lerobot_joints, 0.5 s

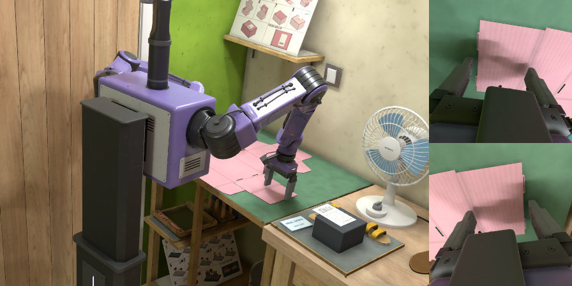R joints 124 22 23 103 -39 -42 60, 493 -193 26, 1 7 -100, -17 -98 -7, 94. L joints 97 46 59 74 -51 -78 34, 584 319 27, -1 -7 -100, -18 -98 7, 94. Torso joints 816. Base. Camera -941 -1041 864, 72 58 -38, 66 -75 10
{"right_j1.pos": 124.5, "right_j2.pos": 22.0, "right_j3.pos": 22.8, "right_j4.pos": 102.6, "right_j5.pos": -39.5, "right_j6.pos": -41.7, "right_j7.pos": 60.3, "right_grip.pos": 100, "left_j1.pos": 96.5, "left_j2.pos": 45.5, "left_j3.pos": 59.4, "left_j4.pos": 73.7, "left_j5.pos": -51.2, "left_j6.pos": -77.6, "left_j7.pos": 34.3, "left_grip.pos": 100, "t1.pos": 816.3, "forward.pos": 0.0, "left.pos": 0.0, "turn_left.pos": 0.0}

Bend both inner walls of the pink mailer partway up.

{"right_j1.pos": 121.7, "right_j2.pos": 19.5, "right_j3.pos": 23.7, "right_j4.pos": 100.5, "right_j5.pos": -39.7, "right_j6.pos": -40.6, "right_j7.pos": 61.3, "right_grip.pos": 100, "left_j1.pos": 95.2, "left_j2.pos": 44.0, "left_j3.pos": 58.9, "left_j4.pos": 73.7, "left_j5.pos": -52.3, "left_j6.pos": -75.2, "left_j7.pos": 35.0, "left_grip.pos": 100, "t1.pos": 816.0, "forward.pos": 0.0, "left.pos": 0.0, "turn_left.pos": 0.0}
